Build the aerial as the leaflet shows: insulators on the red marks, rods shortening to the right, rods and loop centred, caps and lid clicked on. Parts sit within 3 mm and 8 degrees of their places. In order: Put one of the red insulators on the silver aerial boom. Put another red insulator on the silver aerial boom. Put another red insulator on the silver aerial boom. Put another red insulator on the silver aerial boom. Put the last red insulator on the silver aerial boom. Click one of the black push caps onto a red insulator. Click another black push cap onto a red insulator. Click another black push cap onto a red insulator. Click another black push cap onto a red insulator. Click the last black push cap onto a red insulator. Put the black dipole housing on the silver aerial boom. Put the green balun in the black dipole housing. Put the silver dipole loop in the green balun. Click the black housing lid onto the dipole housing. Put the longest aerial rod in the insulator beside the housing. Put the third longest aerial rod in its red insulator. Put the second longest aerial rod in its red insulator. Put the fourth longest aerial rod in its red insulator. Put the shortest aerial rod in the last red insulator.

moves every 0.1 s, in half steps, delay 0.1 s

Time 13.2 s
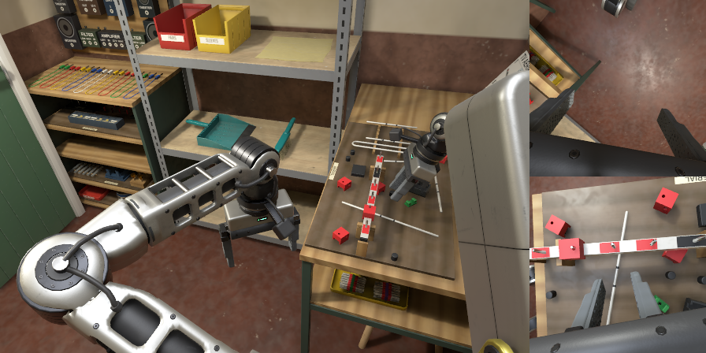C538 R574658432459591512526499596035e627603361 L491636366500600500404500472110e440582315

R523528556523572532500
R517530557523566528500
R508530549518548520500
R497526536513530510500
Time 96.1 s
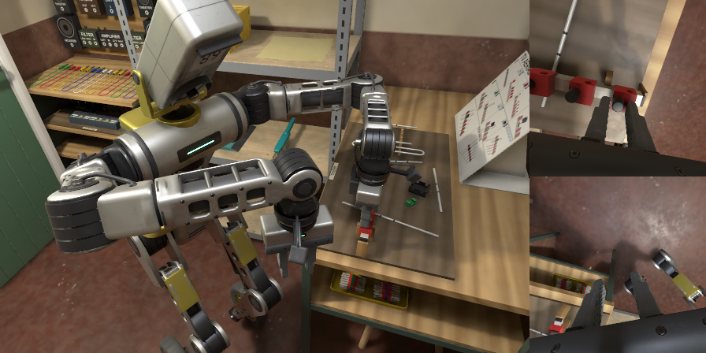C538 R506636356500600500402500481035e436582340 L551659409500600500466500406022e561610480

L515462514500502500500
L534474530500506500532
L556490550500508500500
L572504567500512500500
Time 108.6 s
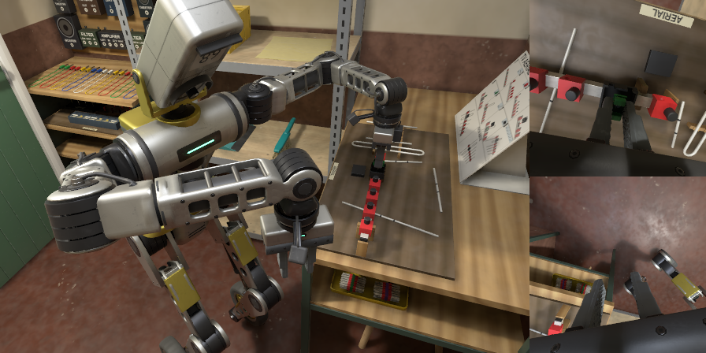C538 R506636356500600500402500481035e436582340 L571658461500600500534500594015e541612527

L498524499
L500520500
L500514500
L500508500
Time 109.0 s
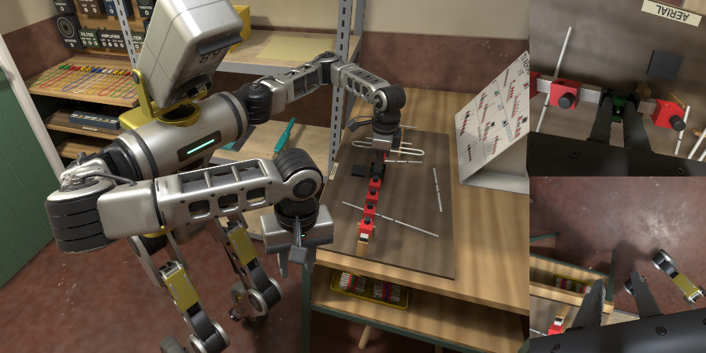C538 R506636356500600500402500481035e436582340 L571662461500600500534500594015e541612527

hold
hold
L500500500500500500510
L500500500500500500504
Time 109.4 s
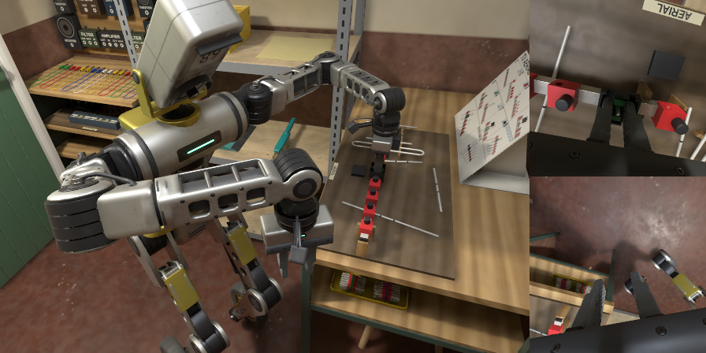C538 R506636356500600500402500481035e436582340 L571663461500600500534500594015e541612527

hold
hold
hold
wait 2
L500488500
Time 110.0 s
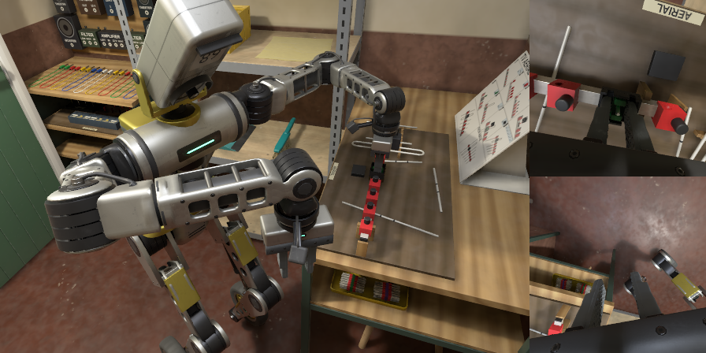C538 R506636356500600500402500481035e436582340 L571663461500600500533500594019e541612527

L500476500
L500470500500496500500
L502468504500488500500
L503472518500470500500
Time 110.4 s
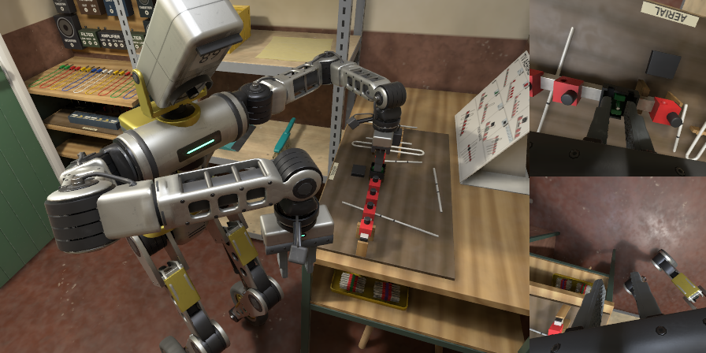C538 R506636356500600500402500481035e436582340 L571659461500600500532500595019e541612527

L504478535500448500527
L507486546500432500500e476502528
L508492549500424500500e473506530
L507498546500420500500
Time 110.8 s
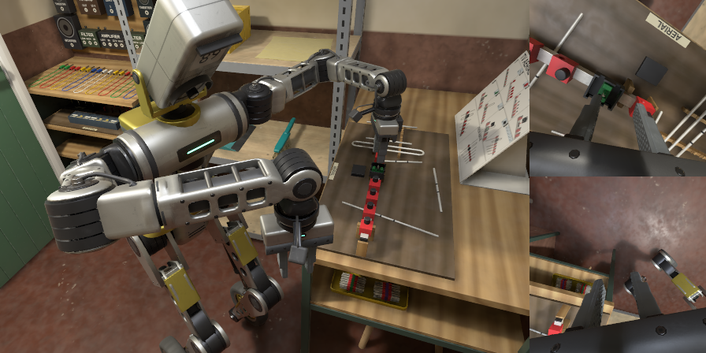C538 R506636356500600500402500481035e436582340 L572654468500600500498500600046e538612530

L505500545500418500500
L506502544500416500500
L506502541500416500500
L507502539500418500500e478500517
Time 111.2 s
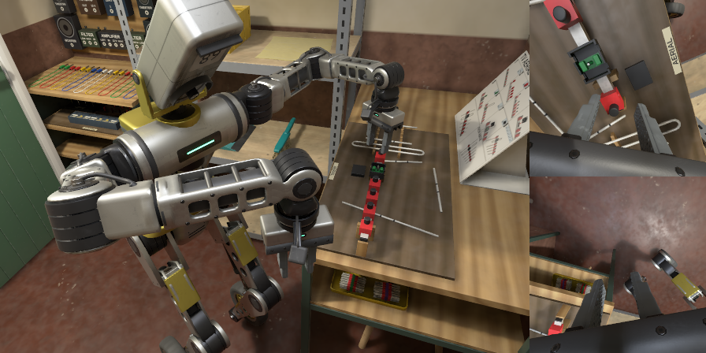C538 R506636356500600500402500481035e436582340 L573654479500600500434500575046e530611537

L505502538500418500500e479504515
L505504538500416500500e481504512
L507504539500416500500
L507504539500416500500
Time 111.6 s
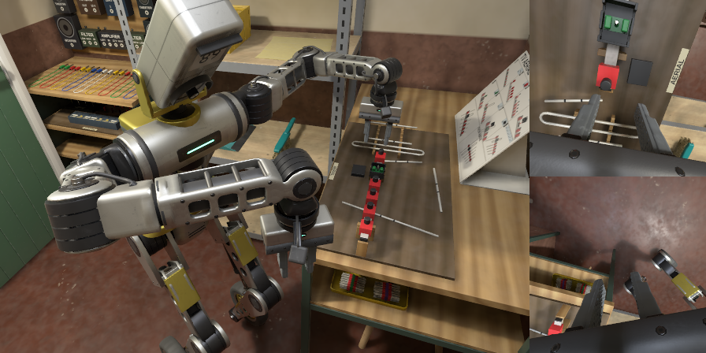C538 R506636356500600500402500481035e436582340 L574654486500600500404500529046e527612539

L505504538500416500500
L506504541500418500500
L506504544500418500500e478504513
L506506544500418500500
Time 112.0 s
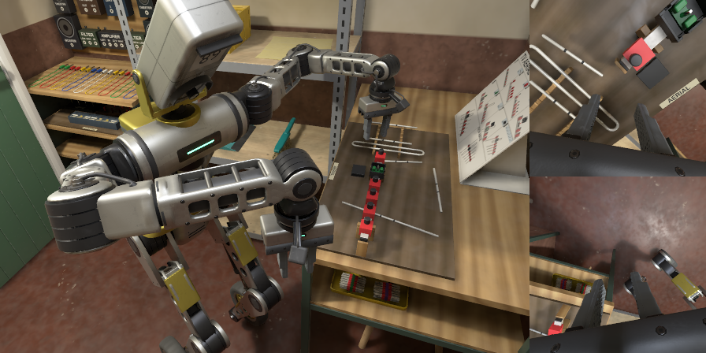C538 R506636356500600500402500481035e436582340 L576655495500600500406500467046e522611542

L506508544500418500500
L506510548500422500500
L508512549500430500500
L506516541500448500500e484500507
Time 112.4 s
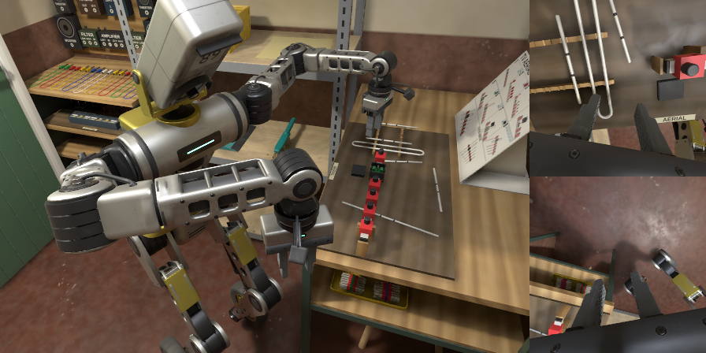C538 R506636356500600500402500481035e436582340 L577657507500600500447500415046e516610545

L504518528500468500500e491504504
L503512514500486500500e493504503
hold
L500500500
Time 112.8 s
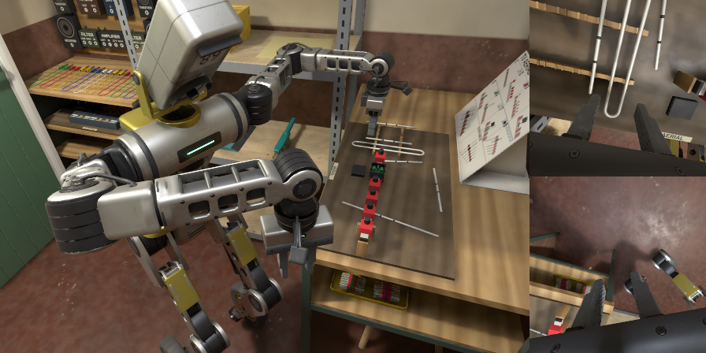C538 R506636356500600500402500481035e436582340 L578660512500600499466499406046e514611546

hold
hold
L500512500
L501524498
L501534498
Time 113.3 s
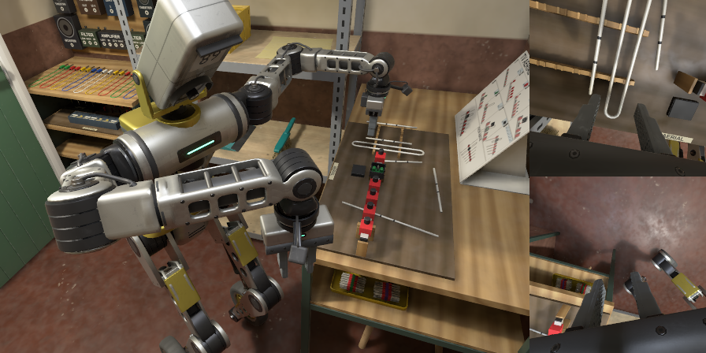C538 R506636356500600500402500481035e436582340 L578662512500600499466500406046e514611546

L500538500
L500546500
L500550500
L500542500e503506499
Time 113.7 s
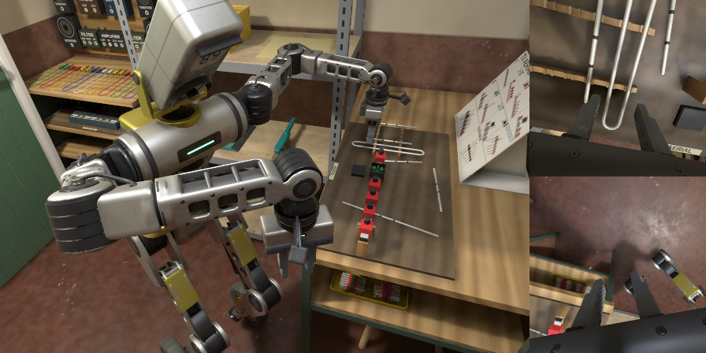C538 R506636356500600500402500481035e436582340 L578671511500600500466500406046e515610545

L500526500e503508499
L500512500
hold
hold
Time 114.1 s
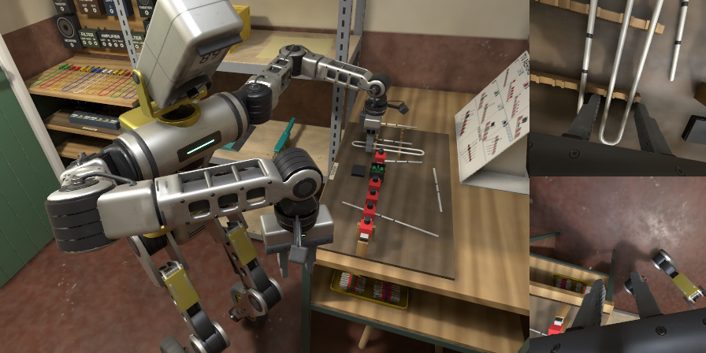C538 R506636356500600500402500481035e436582340 L578676511500600500466500406046e515611545

L500498500500500500460
L500500500500500500460
L500500500500500500460
L500500500502500501490
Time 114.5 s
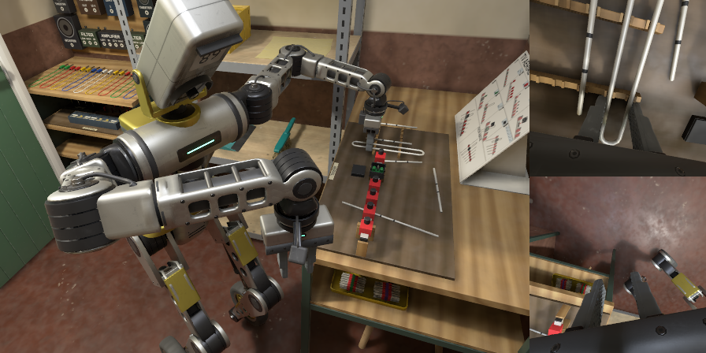C538 R506636356500600500402500481035e436582340 L578676511500600500466500406031e515611545

L500500500502500501490
L500500500500500500490
hold
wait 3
L499480497
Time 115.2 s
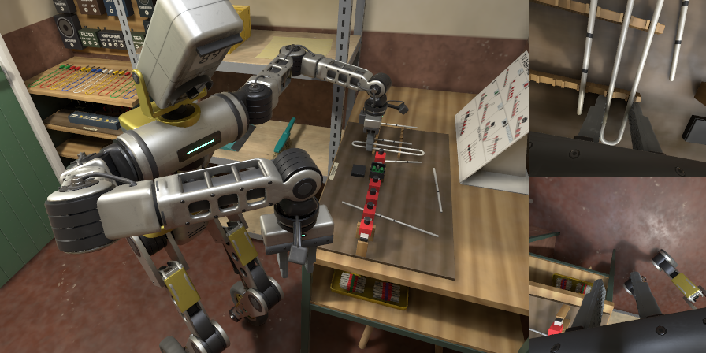C538 R506636356500600500402500481035e436582340 L578676512500600500466500406031e515611545

L497456493
L491440483
L486434468
L479440450e509502496
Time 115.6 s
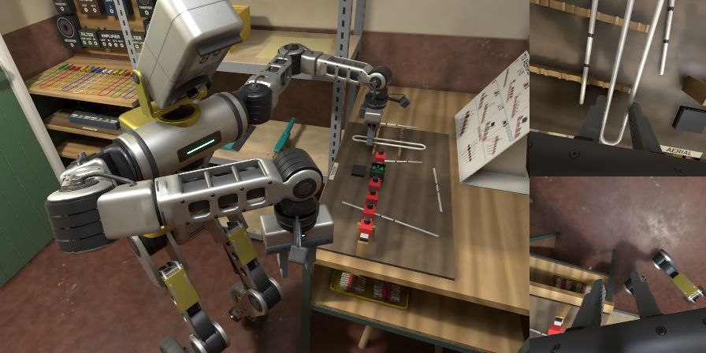C538 R506636356500600500402500481035e436582340 L577668510500600500466500406031e514610546

L470450433e519508492
L462460419
L457468409
L456476403
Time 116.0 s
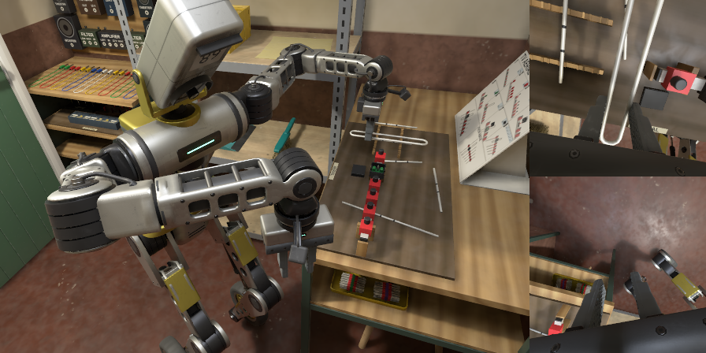C538 R506636356500600500402500481035e436582340 L571656496501600500466500406031e518611544

L455482400
L456492406
L462502416
L474514442
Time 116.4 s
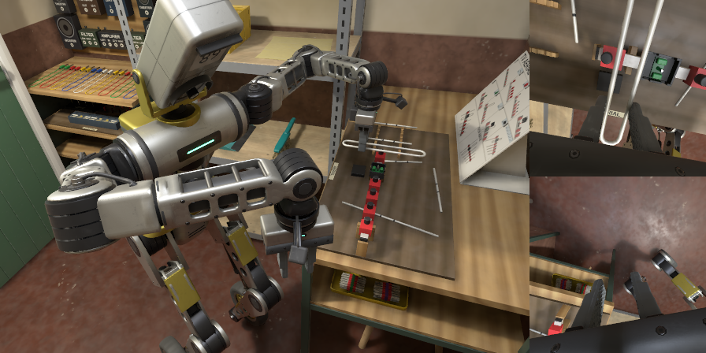C538 R506636356500600500402500481035e436582340 L561652475500600500466501406031e529610538

L485524467
L494518487
L499506495
hold
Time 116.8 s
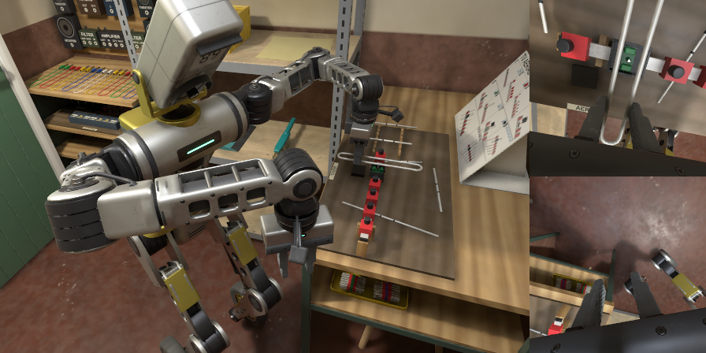C538 R506636356500600500402500481035e436582340 L557656466500600500466500406031e534611534

hold
L502506501
L502514501
L500520500
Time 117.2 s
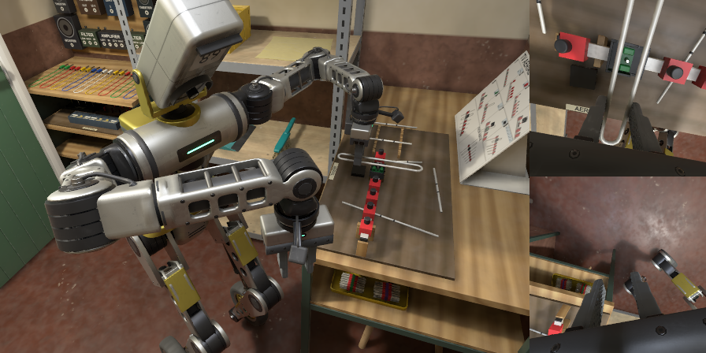C538 R506636356500600500402500481035e436582340 L558656466500600500466500406031e534611534

L500522500
L500520500
L500516500
L500510500
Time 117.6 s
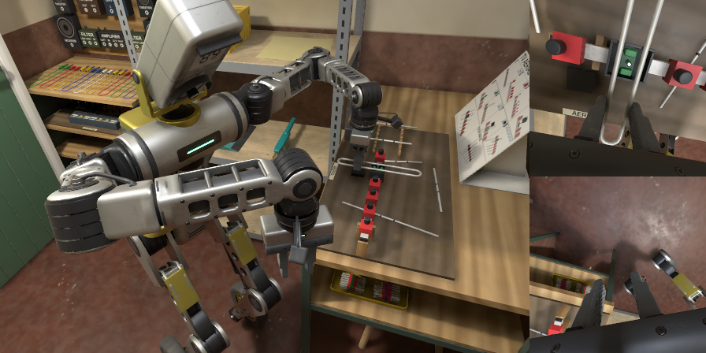C538 R506636356500600500402500481035e436582340 L558661466500600500466500406031e534610534

L500508500
hold
hold
hold
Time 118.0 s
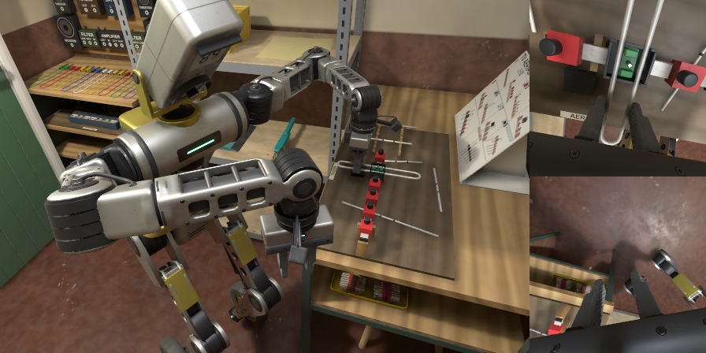C538 R506636356500600500402500481035e436582340 L558663466500600500466500406031e534610534

L500500500500500500510
L500500500500500500509
hold
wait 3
L500478500e503508499
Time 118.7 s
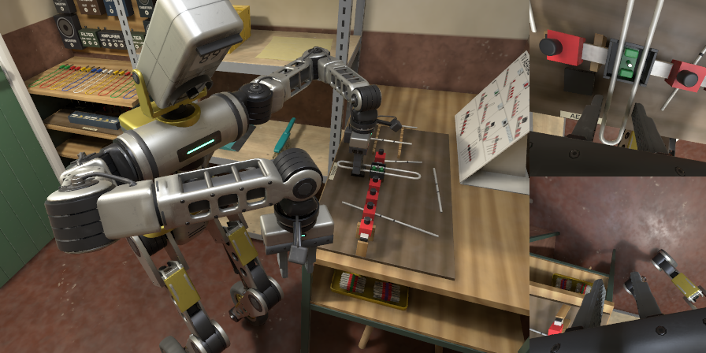C538 R506636356500600500402500481035e436582340 L558663466500600500466500406040e534610534

L500454500
L501432505
L505420515500500500518
L512420531500498500500
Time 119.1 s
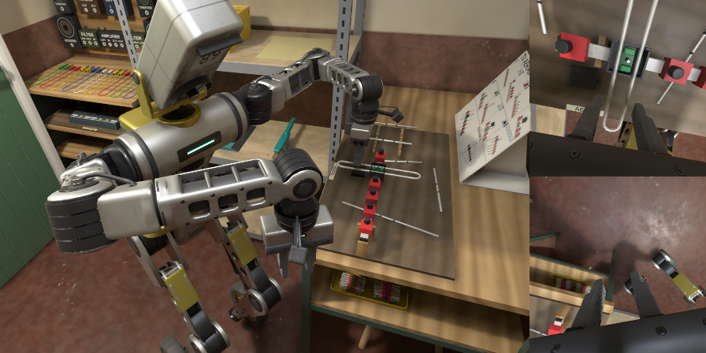C538 R506636356500600500402500481035e436582340 L558654466500600500466500406040e534611534

L517432545
L518462551
L517498545
L514542534502498501500
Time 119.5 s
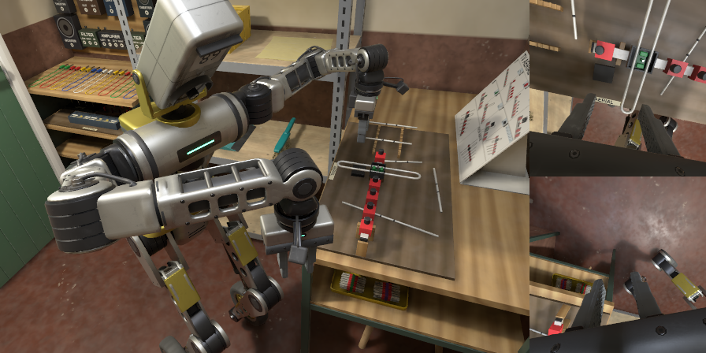C538 R506636356500600500402500481035e436582340 L561640476500600499466499406058e530611537

L509576524
L504598516500498500500
L503602511
L501582505501498498500
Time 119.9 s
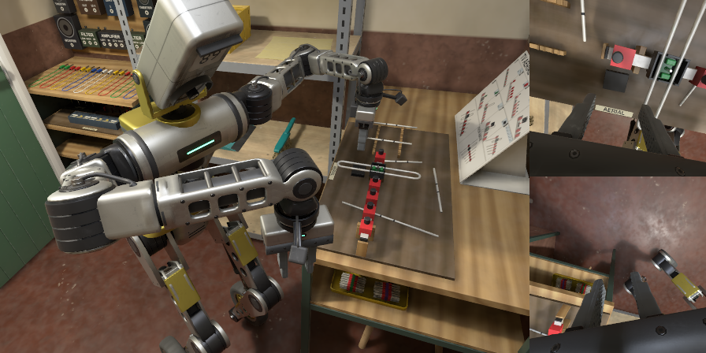C538 R506636356500600500402500481035e436582340 L563654481499600500468500405058e524610541

L502556501
L500528500
hold
hold
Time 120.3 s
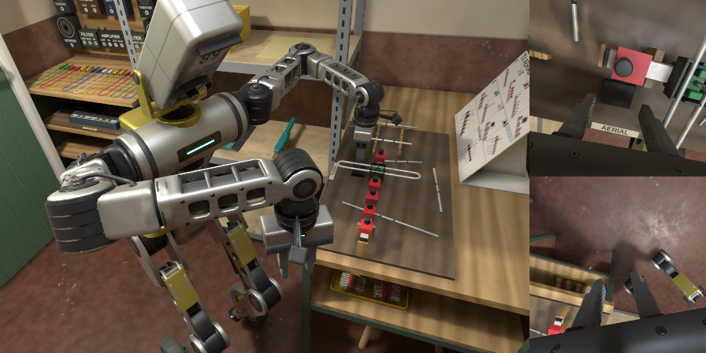C538 R506636356500600500402500481035e436582340 L563668482500600501469500405058e523609541

hold
L501512498
L500526500
L500538500
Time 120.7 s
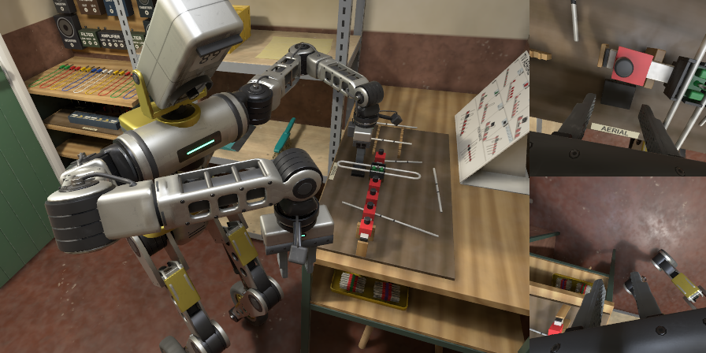C538 R506636356500600500402500481035e436582340 L563669481500600500469500405058e523609541

L500542500
L500536500
L500524500
L500512500
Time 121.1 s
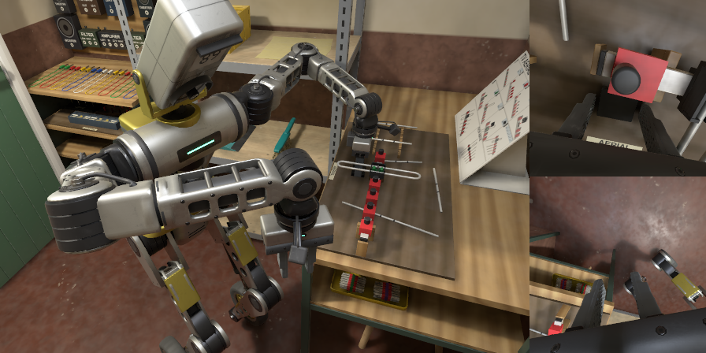C538 R506636356500600500402500481035e436582340 L563677482500600501469500405058e524608541

hold
L500500500
L500498500500500500460
L500498500500500500460
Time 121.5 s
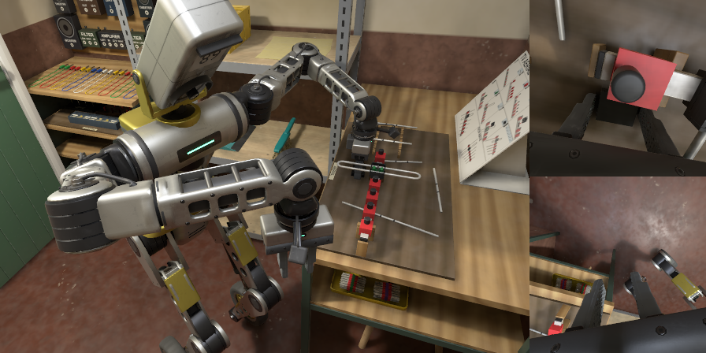C538 R506636356500600500402500481035e436582340 L563678482500600500469500405058e524608540

L500500500500500500460
L500500500500500500490
L500500500500500500490
L500500500500500500490
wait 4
L500480500
L501456498
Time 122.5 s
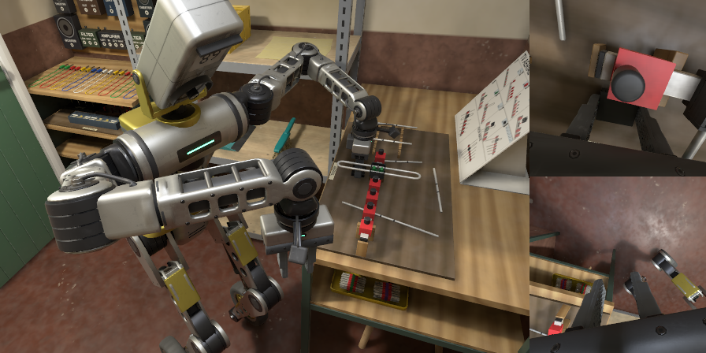C538 R506636356500600500402500481035e436582340 L563678482500600500469500405047e524608540

L499430497e492506505
L501414494e503512499
L507408485500502500500
L512412472
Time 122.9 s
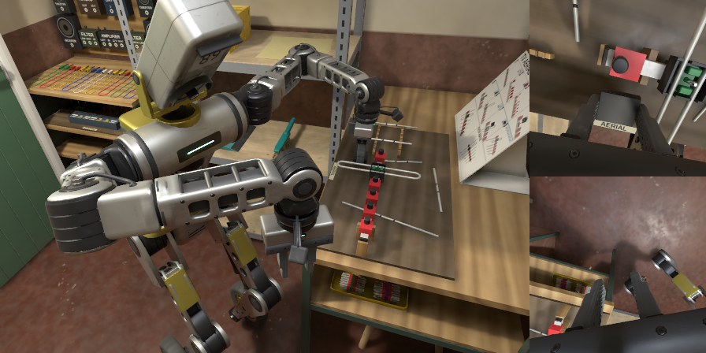C538 R506636356500600500402500481035e436582340 L564659480501600500468500405047e525610540

L514434457502502501500
L520456444
L526484434499502502500
L526504429
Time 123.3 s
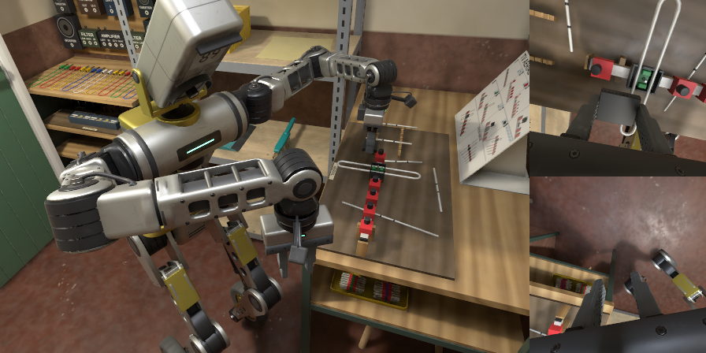C538 R506636356500600500402500481035e436582340 L568649469500600500467500406047e537611531

L519524449
L509532473
L502522492
L501508498
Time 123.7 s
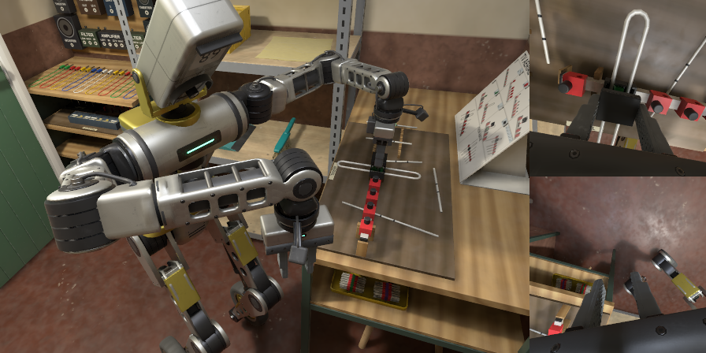C538 R506636356500600500402500481035e436582340 L571654461500600500467500406047e542611526

hold
hold
L500506500
L502514501
L502518501
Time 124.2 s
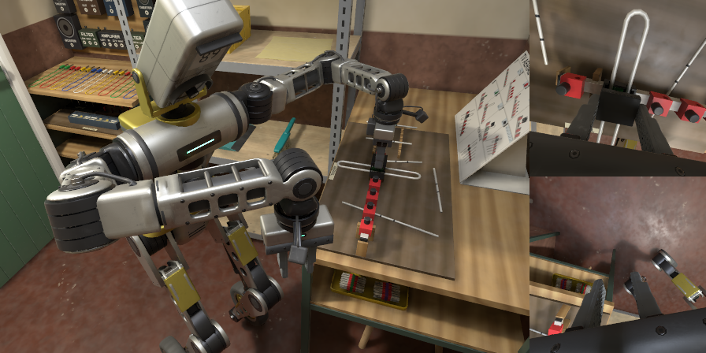C538 R506636356500600500402500481035e436582340 L571654461500600500467500406047e542611526

L500518500
L500518500
L500516500
L500518500
